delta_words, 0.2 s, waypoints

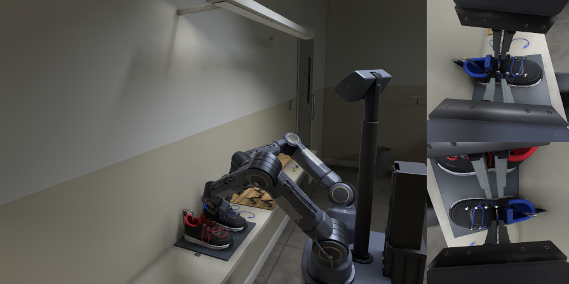R 38 591 1283, -32 94 13, -82 -34 45, 4. L -1 602 1220, 10 69 71, 83 34 -45, 12. Base. Camera 719, -1 23 97, 100 4 0

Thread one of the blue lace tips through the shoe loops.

R down 3 away 1 tipaway 0 close 4 L left 2 down 2 near 2 tipaway 0 B500500500
